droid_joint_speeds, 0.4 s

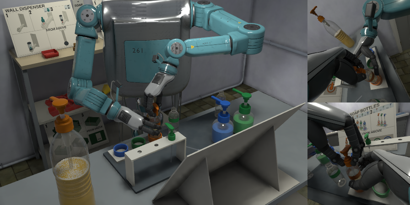R joints 31 12 -21 94 68 -72 19, 471 1 83, -41 72 -57, 89 46 -5, 43, tips 15 18 124, 24 75 125, 6 75 125. L joints 92 28 -92 113 56 -63 53, 466 6 138, -1 0 -100, -77 63 0, 14, tips 15 -31 124, 24 -59 125, 5 -61 125. Torso joints 311. Base. Camera 1445 -40 707, -88 4 -48, 6 100 -2

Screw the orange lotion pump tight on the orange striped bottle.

[0.00, 0.00, 0.00, 0.00, 0.00, 0.00, 0.00, 0.62, 0.001, 0.011, 0.000, 0.000, -0.009, 0.000, 0.000, -0.010, 0.000, -0.01, -0.43, -0.01, -0.03, -0.31, -1.10, 1.60, 0.99, 0.000, 0.000, 0.000, 0.000, 0.000, 0.000, 0.000, 0.000, 0.000, -0.001, 0.000, 0.000, 0.000]
